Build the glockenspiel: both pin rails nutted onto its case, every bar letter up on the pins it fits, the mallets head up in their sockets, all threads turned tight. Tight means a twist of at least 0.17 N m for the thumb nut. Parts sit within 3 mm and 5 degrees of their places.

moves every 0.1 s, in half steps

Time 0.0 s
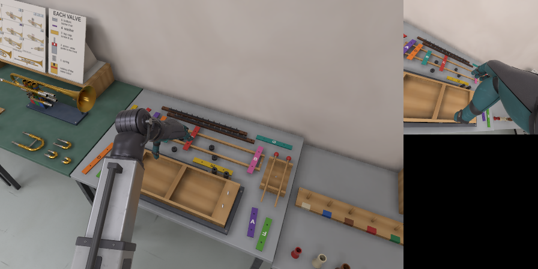C549 R476675392500600500567500574093t515490622i521603619m504605623r487605619l472601598e459632345

R502500499
R502496499
R503484501e499486503
R504470500e501470502
R504458500e503456501
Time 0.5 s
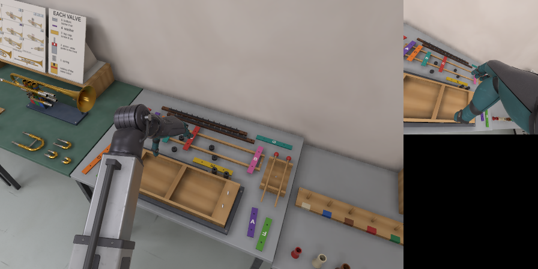C549 R476671392500600500567500574093t515490622i521603619m504605623r487605619l472601598e458629345

R502448499e498450501
R502448499e498450501
R502450499e498452501
R504456500e498456501
R503454501e501454502
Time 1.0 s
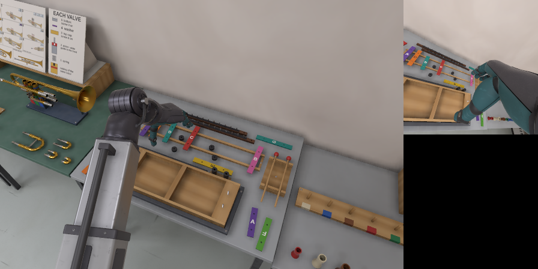C549 R476657392500600500567500574093t515490622i521603619m504605623r487605619l472601598e458616345

R503454501e501454502
R502452499e501452502
R504454498e500454500
R504456498e500456500
R503458501e501458502
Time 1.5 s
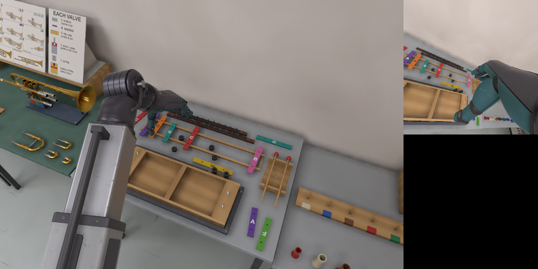C549 R476646391500600500567500574093t515490622i521603619m504605623r487605619l472601598e459604345

R503466501e498464501
R503480501
hold
hold
hold
hold
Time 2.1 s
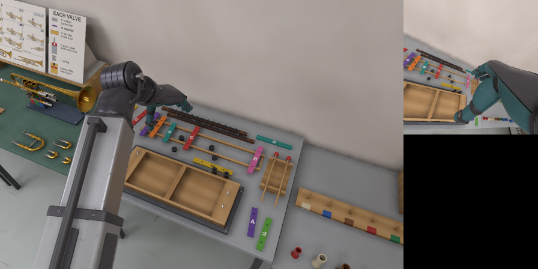C549 R476642392500600500567500574093t515490622i521603619m504605623r487605619l472601598e458599345

hold
Rr500499500
Ri501500500m501500500r500485503l500495503
Ri502500500r500456498l502473507
Ri502500500m502500500r503435474l506447497
Rr504446459l509442475
Rr503473467l507462469
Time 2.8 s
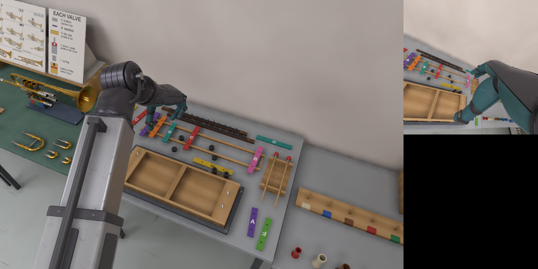C549 R476642392500600500567500574093t515490622i523603619m506605623r490539599l477549597e458599345

Rr501495484l505484475
Rr500499496
R508500498t500502500i500499500m500499500r501498494l502498495
R535500494500498500500t500505500i500496501m500495500
R571500490500496500500t500508500i500493502m500492500r500499496
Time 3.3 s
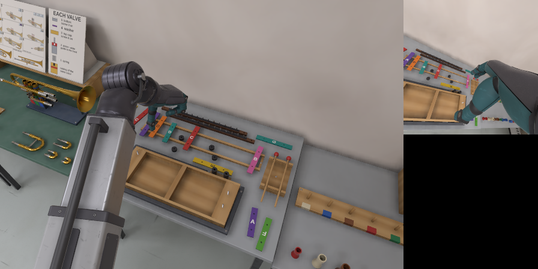C549 R477642391500600500567500574093t515491622i523603619m506604623r491532580l482533572e461600344

R590500488501494502500t500510500i500491503m500490500
R596500487500492500500t500510500i500491503m500489500
R593500486500492500500t500511500i500491502m500489500
R588500489500492500500t500511500i500491501m500489500
R560500491t500509500i500491500m500489500
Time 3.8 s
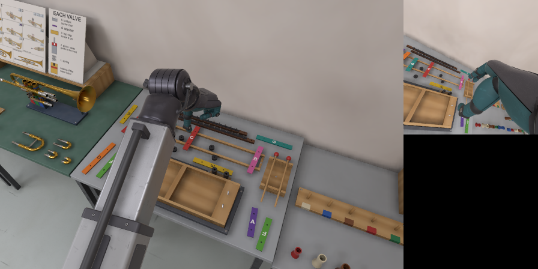C549 R499642388499600500562500578067t515507622i523589623m506588623r491531579l482532571e481600341

Rt500507500i500490500m500489500
Rt500505500i500490500m500489500
Rt500505500i500489500m500489500
Rt500506500i500489500m500495500
R504498500t500507500i500494500m500495500
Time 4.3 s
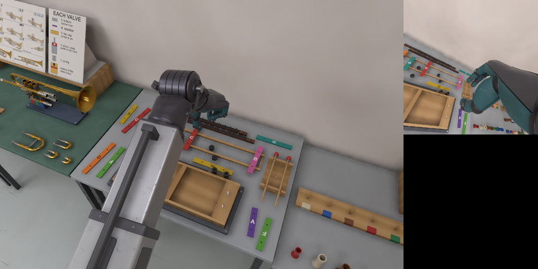C549 R504642388500600500561500579039t515517622i523573623m506571623r491531579l482532571e484600340

Rt500507500i500496500
R506498499t500503500
R506498499t500505500
Rt500503499i500498499m500498499
Rt500501500i501500500m501500500
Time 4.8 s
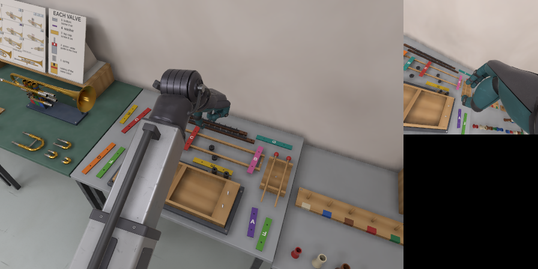C549 R505641388500600500561500579026t515526622i523566623m506567623r491531579l482532571e484599340

Rt500501500i500501500m500501500
Rt499502500m500501500 B500501500
B501505500
B502513500
B503521500
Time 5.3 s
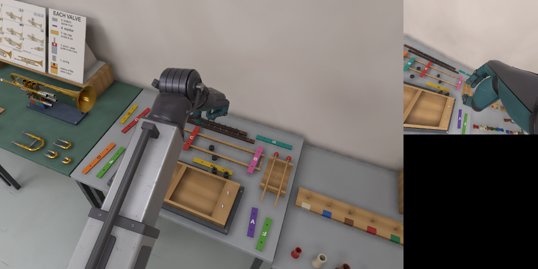C549 R504641388500600500561500579024t515528622i523567623m506568623r491531579l482532571e483599342

B504529500
B505537500
B506545500
B507551500
B508556500
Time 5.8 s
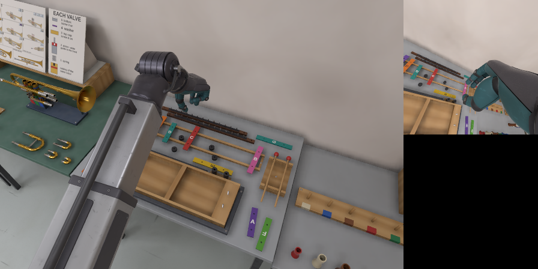C549 R490641405500600500561500579024t515528622i523567623m506567623r491531579l482532571e470599358

B508561500
B509565500
B509569500
B510572500
B510572500
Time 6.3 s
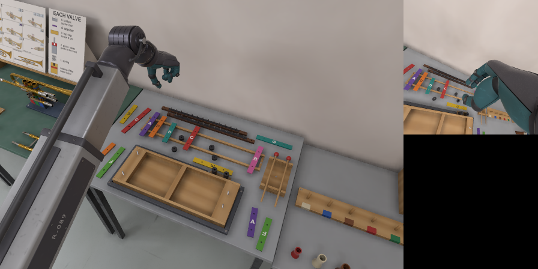C549 R468641432500600500561500579024t515528622i523567623m506568623r491531579l482532571e447599385

B510572500
B510572499
B509569499
B509567500
B508562500
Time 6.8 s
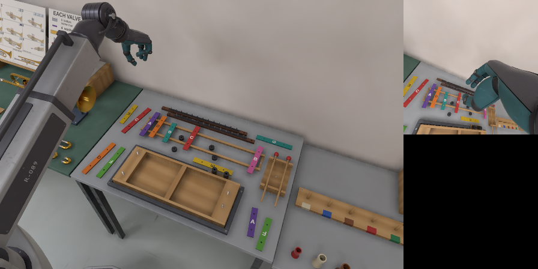C549 R444641461500600500561500579024t515528622i523567623m506568623r491531579l482532571e424599413

B508557500
B507553500
B506546500
B506539500
B505531500
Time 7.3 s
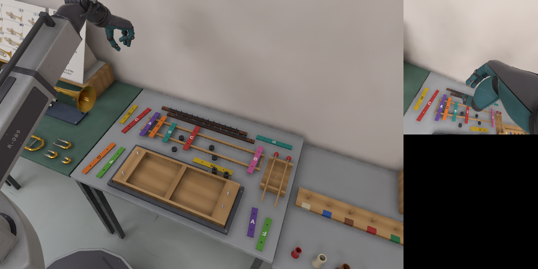C549 R428641479500600500561500579024t515528622i523567623m506568623r491531579l482532571e407599434

B503523500
B502515500
B501507500
hold
hold
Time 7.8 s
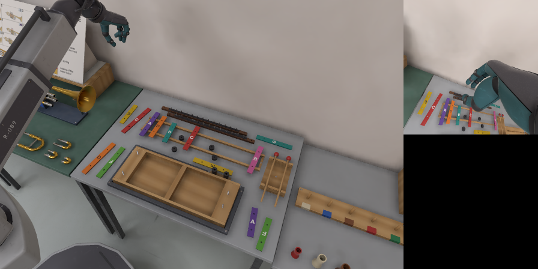C549 R423641486500600500561500579024t515528622i523567623m506568623r491531579l482532571e403599439

hold
hold
R544504494
R584510491500498500500
R594534488500496500500
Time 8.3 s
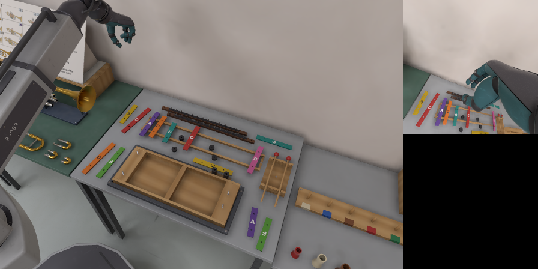C549 R431642485500600500561500579024t515528622i523567623m506568623r491531579l482532571e410600438

R580560491500494500500
R567580492500494500500
R560588491500494500500
R560592491500494500500
R560588491502496499500
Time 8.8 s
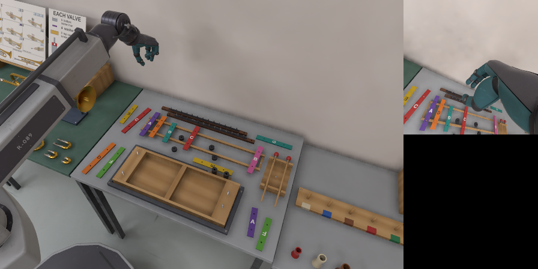C549 R448662483499600500556501583024t515528622i523567623m506568623r491531579l482532571e426617436

R558590492502496499500
R558592492500494500500
R558590492500494500500
R558590492502494499500
R558588492502494499500
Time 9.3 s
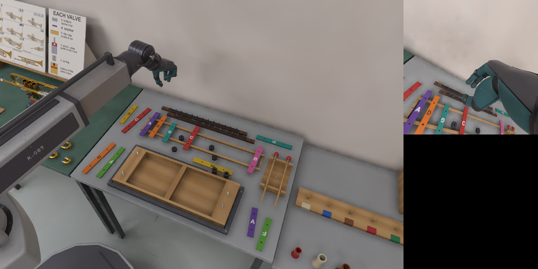C549 R463686481499600500552500585024t515528622i523567623m506568623r491531579l482532571e439637434

R558590492500494500500
R558592492500494500500
R558592492
R558590492500496500500
R558590492499494498500
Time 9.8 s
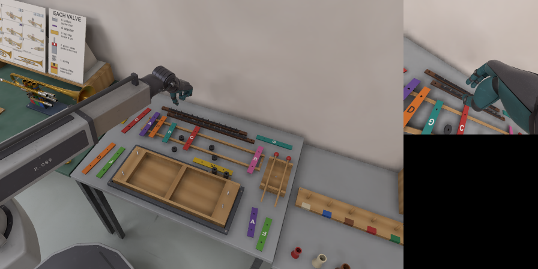C549 R477708480499600500548500588024t515528622i523567623m506568623r491531579l482532571e454657433

R558592492499494498500
R558590492502494499500
R561584493502494499500
R567572492500494500500
R582546490500492500500
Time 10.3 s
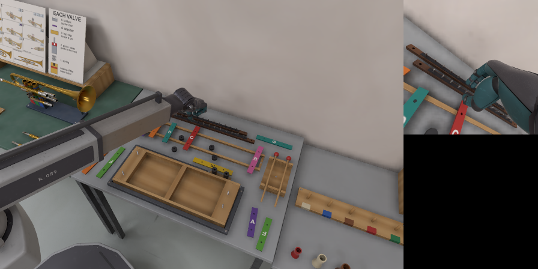C549 R492731478500600500543500590024t515528622i523567623m506568623r491531579l482532571e470677433

R590520488500492500500
R560504491
R522500496
hold
hold
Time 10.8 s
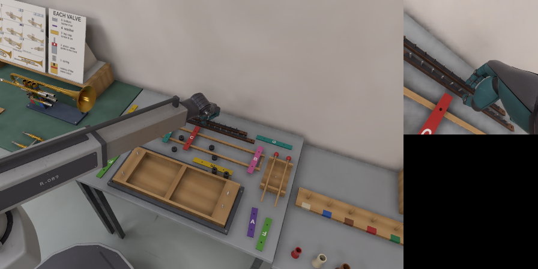C549 R506735476500600500539500592024t515528622i523567623m506568623r491531579l482532571e482680432

hold
hold
R500500500
R498502501
R496502500
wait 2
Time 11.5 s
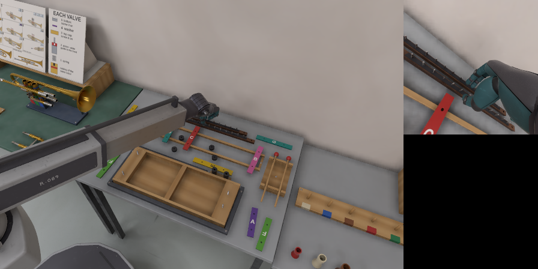C549 R506735476500600500539500592024t515528622i523567623m506568623r491531579l482532571e481680432

hold
R505506496
R509514491502500499500
R508518489
R505518493
R505518496
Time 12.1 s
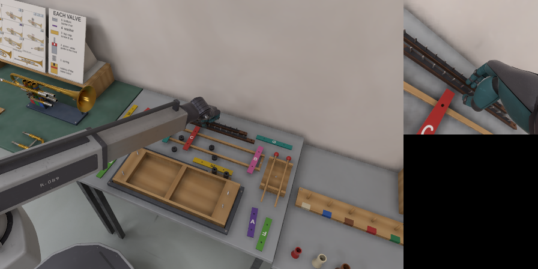C549 R507738474500600500539500592024t515528622i523567623m506568623r491531579l482532571e482683430

R504518498
R502516499
R500514500
R498510496
R497508495
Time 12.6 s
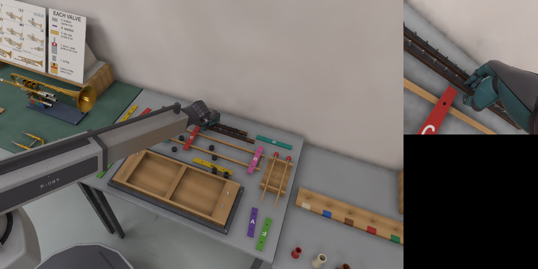C549 R507742474500600500539499592024t515528622i523567623m506567623r491531579l482532571e482686430

R500506496
R501506497
R499504498
hold
hold
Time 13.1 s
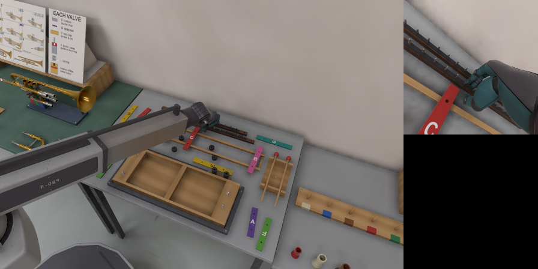C549 R507744473500600500539500592024t515529622i523567623m506568623r491531579l482532571e482687429

Rt501499500
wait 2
Rt501503500i500497500m500497500
Rt501504500i500496500m500496500
Ri500495500m500496500
Rt500503500i500495499m500496500
Rt500503500i500495499m500496500
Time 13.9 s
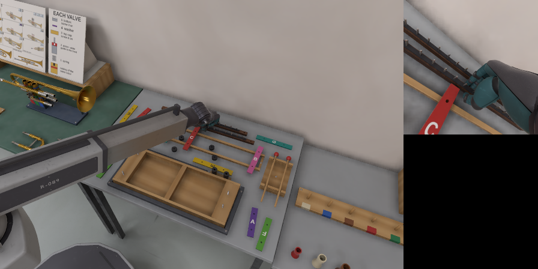C549 R507744473500600500539500592015t515532622i523562623m506562623r491531579l482532571e482687429

Rt500503500m500495500
Rt500499500i500503500m500495500
Rt500505499i500501500m500498499l501500500
R502502499t501514495i499496499m500495497r500499496l501500497
Rt503522491i499491498m499491495l502499496
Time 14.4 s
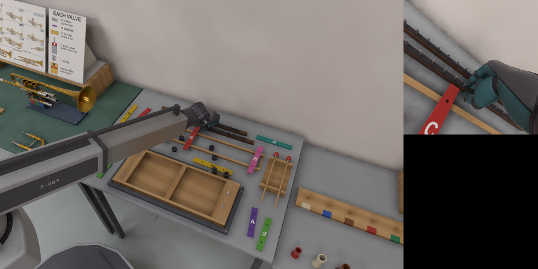C549 R507744473500600500539499592012t515534621i523561622m507561623r491531577l482532569e482687429

Ri499491498m499489495r500499496l502499496
Rt502520492i499491498m499488495r500499496l502499496
Rr500499496l501499496
Rr500499496l501499496
Rr500499496l501500496
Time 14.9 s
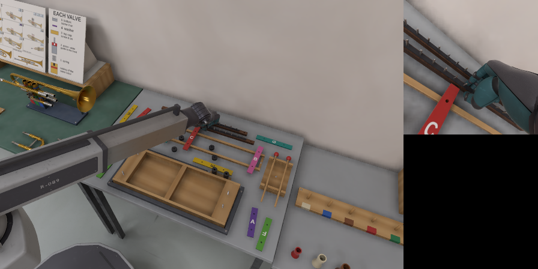C549 R507744473500600501539499592011t515535621i524560622m506561623r491530572l483530563e482687429

Rr500499496l501500497
Rr500499496l500500498
R502494499r500499496l500500498
R502484499
R498470492r500500496l500501499
R492456479
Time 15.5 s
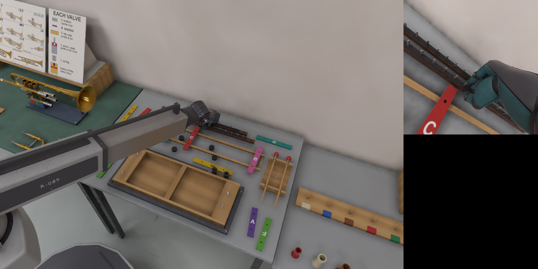C549 R507740473500600501539499592011t515535621i524561623m506561623r492528567l483530558e482685428

R485446465
R480440450
R473448435r500501497l501500500
R470464423500502500500
R467482418
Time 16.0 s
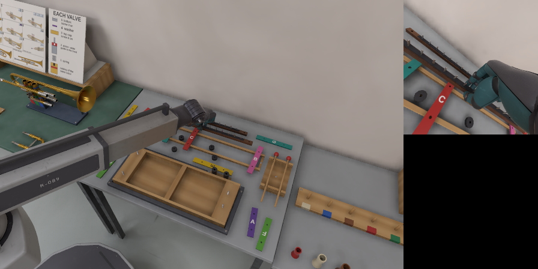C549 R501728458501600501540499592011t515535621i524561623m506561623r492529564l483531556e475673415

R466492414498502501500
R463496409498504501500
R463498409
R464500411499502503500
R464500411499502503500
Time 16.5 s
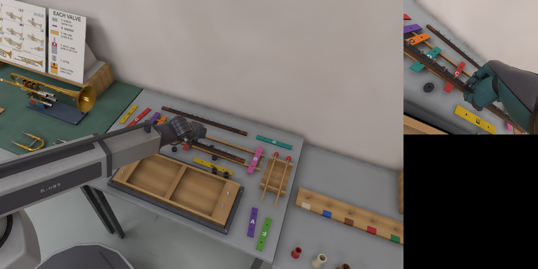C549 R491726435501600501542499591011t515535621i524561623m506561623r492529564l483531556e463671393

R464498411498504501500
R464498411
R464498411498504501500
R464500411t502519492i498490497
R473500431498502501500
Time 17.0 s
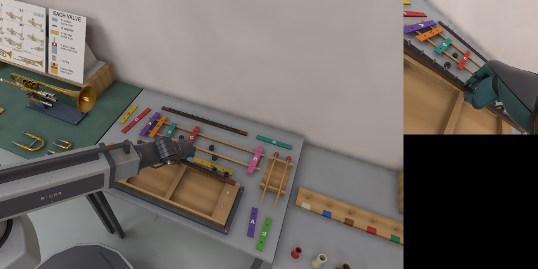C549 R481726412501600501545499589011t515535621i523561622m506560623r492529564l483531556e451670372

R485500465
R498502492
hold
hold
hold
